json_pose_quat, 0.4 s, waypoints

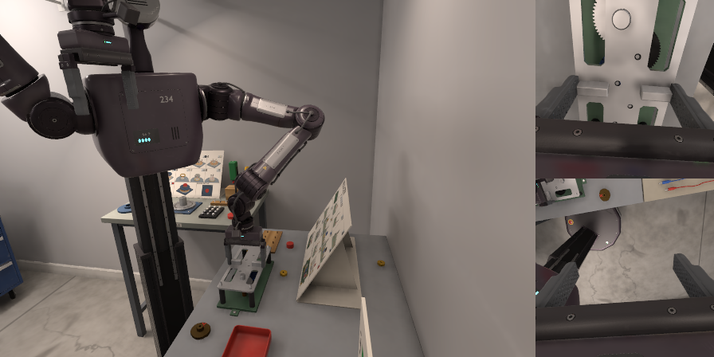R 334 -136 606, 0 0 -100, 59 -81 0, 110. L 244 180 84, 0 0 -100, -76 -65 0, 103. Base. Camera 962 -231 622, -78 56 -30, 60 80 -5
{"right": {"position": [0.334, -0.136, 0.606], "rotation": [0.001, 0.950, 0.311, 0.000], "gripper": 0.110}, "left": {"position": [0.244, 0.180, 0.084], "rotation": [0.000, -0.909, 0.418, 0.001], "gripper": 0.103}, "base": [0.000, 0.000, 0.000]}

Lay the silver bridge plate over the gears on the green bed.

{"left": {"position": [0.244, 0.180, 0.082], "gripper": 0.094}}
